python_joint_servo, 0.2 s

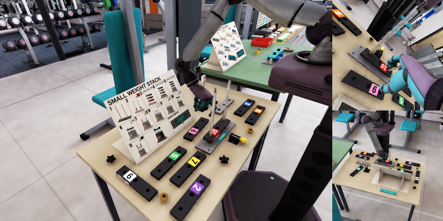R joints -12 71 31 84 -12 67 -154, 355 255 127, -7 11 -99, -97 -23 4, 62, tips 15 9 124, 23 85 125, 6 85 125, -10 40 66, -22 39 60. Torso joints 832. Base. Camera -119 850 640, 65 -51 -56, -64 -77 -5
arm.servo_j([-0.214, 1.235, 0.534, 1.470, -0.208, 1.161, -2.684])
arm.gripper.move(0.062)
arm.move_thumb(0.015, 0.009, 0.124)
arm.move_index(0.023, 0.085, 0.125)
arm.move_middle(0.006, 0.085, 0.125)
arm.move_ring(-0.010, 0.040, 0.066)
arm.move_little(-0.022, 0.039, 0.060)
torso.move(0.832)
base.move(0.000, 0.000, 0.000)

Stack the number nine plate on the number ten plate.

arm.servo_j([-0.241, 1.349, 0.507, 1.390, -0.246, 1.121, -2.709])
arm.move_thumb(0.015, 0.008, 0.124)
arm.move_little(-0.021, 0.039, 0.059)
